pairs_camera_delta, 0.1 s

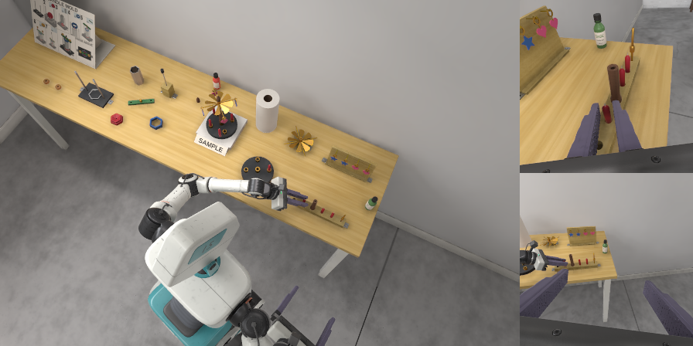R 157 400 1181, 50 -40 77, 76 63 -16, 128. L 190 121 1693, 79 25 56, -1 91 -41, 22. Base. Camera 1642, 2 -41 -91

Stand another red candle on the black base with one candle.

L: position x=+0 y=+0 z=+0 rotation rx=+0.0 ry=+0.0 rz=-0.1 grip=-15 | base forward=+0 left=+0 turn_left=+0.0
